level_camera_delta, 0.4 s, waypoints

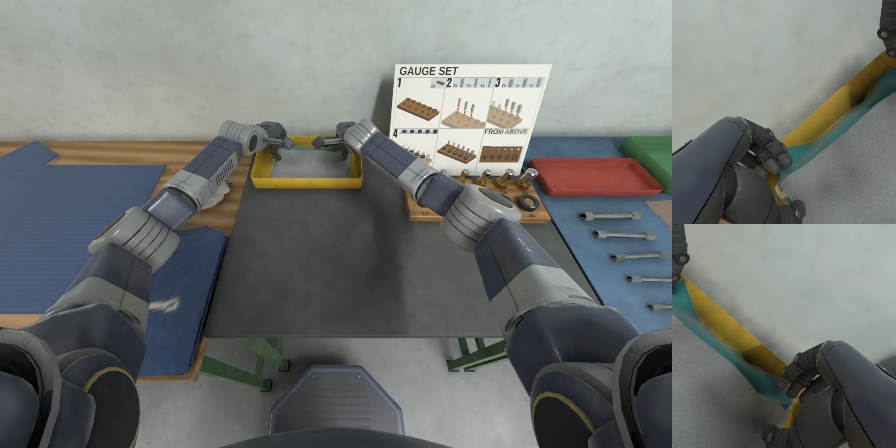R 21 532 665, -5 95 29, -15 -30 94, 36, tips 15 21 124, 21 72 125, 4 72 125, -13 73 122, -27 75 109. L -175 533 666, 6 95 29, -17 30 -94, 36, tips 15 -21 124, 21 -72 125, 4 -72 125, -13 -73 121, -28 -75 109. Base. Head 0 54. Camera 582, 0 82 58, 100 0 0

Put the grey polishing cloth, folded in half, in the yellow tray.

R499491514506500500501t500500500i500500500m500500500r500500500l500500500 L508491514507500501501t500501500i500500500r500500501l500500500 B500500500
